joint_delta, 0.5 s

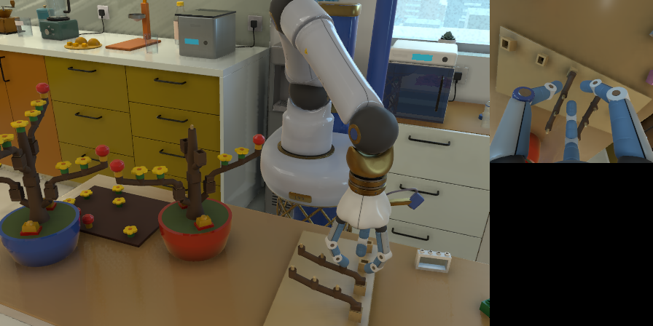R joints 1 44 39 90 -27 60 47, 510 226 91, -6 2 -100, 100 -2 -6, 33, tips 0 -24 147, 21 12 147, -21 13 146. Torso joints 503. Base. Camera 1198 289 585, -84 -35 -42, -39 92 1

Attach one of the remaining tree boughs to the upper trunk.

R490512493498494487506500i500500500m500500500 B500500500
